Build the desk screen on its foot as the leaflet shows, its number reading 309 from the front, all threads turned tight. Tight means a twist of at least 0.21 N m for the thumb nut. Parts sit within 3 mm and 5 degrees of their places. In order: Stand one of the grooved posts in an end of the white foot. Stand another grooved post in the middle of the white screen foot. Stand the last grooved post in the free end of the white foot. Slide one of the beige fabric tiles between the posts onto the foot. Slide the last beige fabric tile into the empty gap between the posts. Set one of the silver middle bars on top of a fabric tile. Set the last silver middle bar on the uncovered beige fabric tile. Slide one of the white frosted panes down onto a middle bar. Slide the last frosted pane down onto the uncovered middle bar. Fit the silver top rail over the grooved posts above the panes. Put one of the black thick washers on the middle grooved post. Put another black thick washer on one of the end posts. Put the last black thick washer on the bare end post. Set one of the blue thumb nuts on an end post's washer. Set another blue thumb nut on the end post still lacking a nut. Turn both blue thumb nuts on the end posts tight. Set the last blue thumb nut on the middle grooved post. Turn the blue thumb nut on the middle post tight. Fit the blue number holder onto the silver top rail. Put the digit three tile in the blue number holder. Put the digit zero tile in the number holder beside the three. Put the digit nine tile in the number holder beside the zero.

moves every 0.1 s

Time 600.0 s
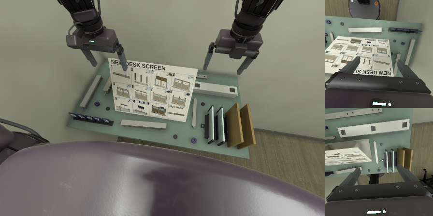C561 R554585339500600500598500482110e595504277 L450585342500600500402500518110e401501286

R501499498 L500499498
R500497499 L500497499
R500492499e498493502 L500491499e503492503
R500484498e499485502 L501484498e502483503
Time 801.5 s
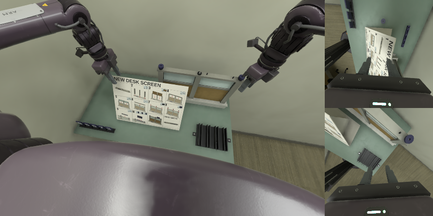C561 R587608337500600500586500551038e615521270 L443620358517598497519500598045e390538299

hold
hold
hold
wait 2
R501499499 L502499500
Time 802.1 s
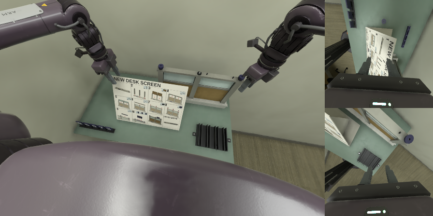C561 R587608337500600500586500551038e615521270 L442620358517598497518500598045e390538299

R502500499
hold
hold
R500499498
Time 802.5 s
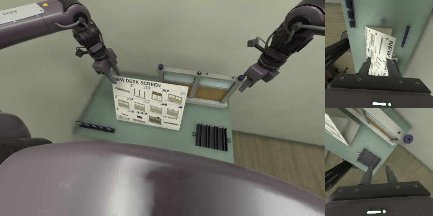C561 R587608337500600500586500551038e615521270 L443620358517598497518500598045e390538300

hold
B503498500
B509493501
B517486501
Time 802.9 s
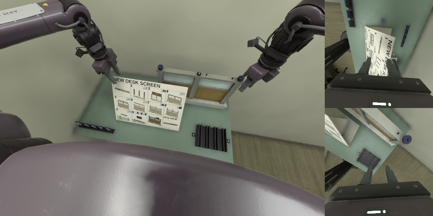C561 R588607337501600500586499551038e615521270 L443620359518598497518500598045e391538300

B525480501
B532476500
B537472501
B541468501
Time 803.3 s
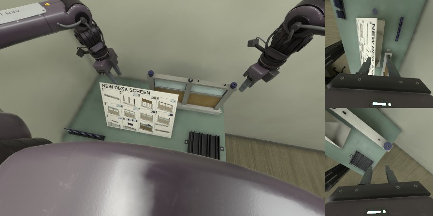C561 R588608337500600500586500551038e612521268 L443620359517598496518500598045e389538299

B543466501
B543466501
B542467502
B541469501
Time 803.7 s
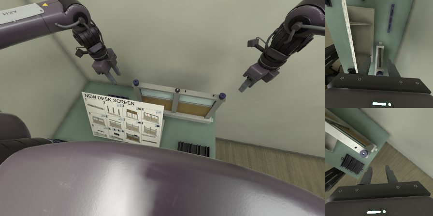C561 R587608337500600500586500551038e612521267 L443620358517598497518500598045e388538298

L500499498 B538471501
B533475501
B526479501
B519485500
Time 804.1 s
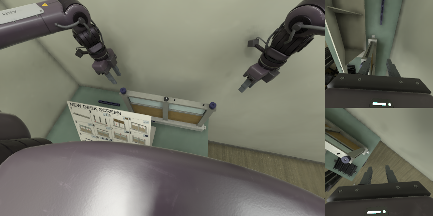C562 R587608336500600500586500551038e614521268 L443620357517598496518500598045e389538298

B512491500
hold
hold
hold
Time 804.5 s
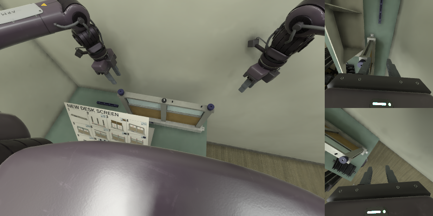C561 R587608336500600500586500551038e614521269 L443619358517598497518500598045e389538299

hold
hold
hold
hold
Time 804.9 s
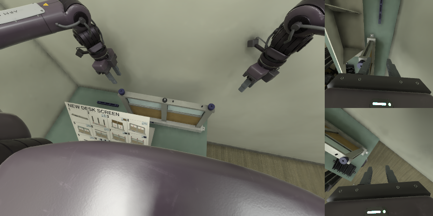C561 R587608337500600500586500551038e614521270 L443620358517598497518500598045e390538300

hold
hold
hold
L494501498
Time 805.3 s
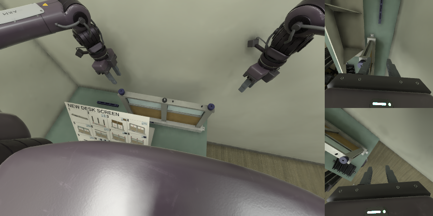C561 R587608337500600500586500551038e615521270 L443620358517598497518500598045e390538300

L488504498
L476509497
L465514495
L455518493
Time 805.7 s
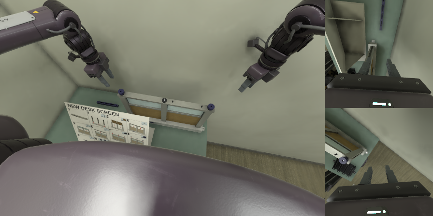C561 R587608337500600500586500551038e614521269 L430625357517598496518500598045e386540295

L448521493
L446522493
L446523493
L448522494
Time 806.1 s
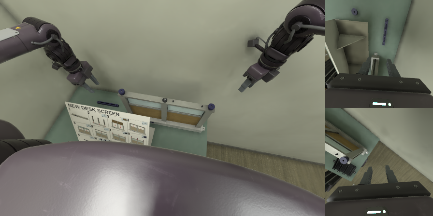C561 R587608337500600500586500551038e615521270 L410634355518598497518500598045e381545287

L448522493e497503494
L448522492
L449521492
L453524487
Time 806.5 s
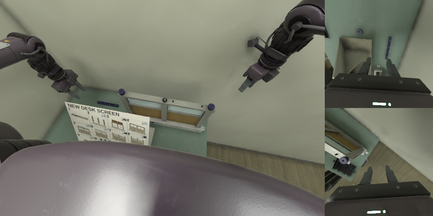C561 R587608337500600500586500551038e615521270 L387644351518598496518500598045e379547284

L459527482
L469531473
L478534466
L487537462
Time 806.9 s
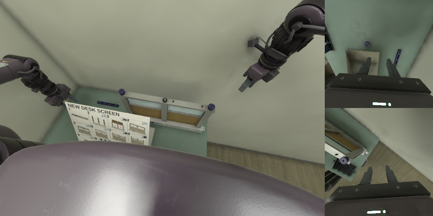C561 R588608337500600500586500551038e615521270 L371660339518598496518500598045e377551280

L494539462
L500537467
L504533475e500509498
L504524484e502508501
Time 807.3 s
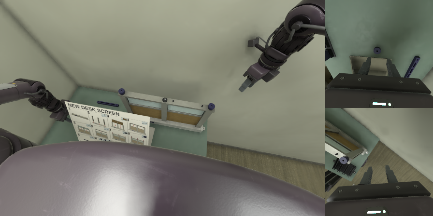C561 R588607337500600500586500551038e615521270 L371676326517598496518501598045e376554276

L503514491
L502506495
hold
hold
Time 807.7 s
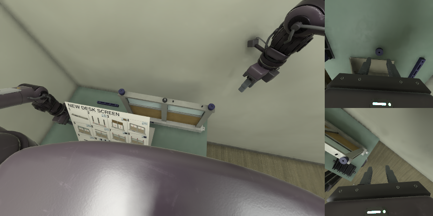C561 R588608337500600500586500551038e615521270 L372679325517598497518500598045e376556276

hold
hold
L501499500
L502498501
hold
